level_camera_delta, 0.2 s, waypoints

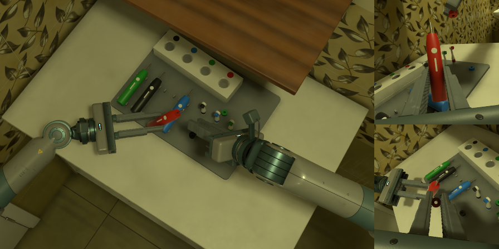R 21 1081 393, -58 60 55, 81 49 32, 16. L -81 1184 439, 98 13 18, 16 11 -98, 26. Base. Camera 2109, 0 94 34, 100 0 0

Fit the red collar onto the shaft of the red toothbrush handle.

R491493495501496503484 L500497495504504495474 B500500500
